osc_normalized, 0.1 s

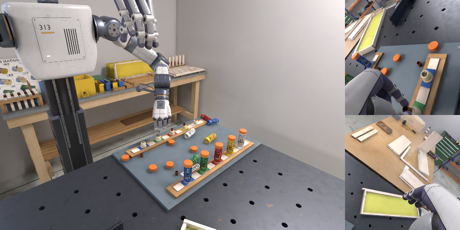R 633 30 1337, 0 0 -100, 100 0 0, 96, tips 15 -12 123, 21 106 124, 4 106 125, -13 107 122, -28 104 102. L 408 244 929, 0 -1 -100, -77 64 -1, 0, tips 15 -36 124, 17 -57 125, 7 -44 64, -10 -42 57, -22 -41 52. Base. Camera 1039 -214 1378, -69 59 -43, 65 76 1

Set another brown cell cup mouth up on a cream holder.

[0.000, 0.000, 0.000, 0.000, 0.000, 0.000, -1.00, 0.000, 0.000, 0.000, 0.000, 0.000, 0.000, 0.000, 0.000, 0.000, 0.000, 0.000, 0.000, 0.000, 0.000, 0.000, 0.003, 0.005, -0.005, 0.010, -0.010, -0.014, 1.00, 0.000, 0.000, 0.000, 0.000, 0.000, 0.000, 0.000, 0.000, 0.000, 0.002, -0.011, -0.003, -0.002, -0.006, -0.006, 0.000, 0.000, 0.000]
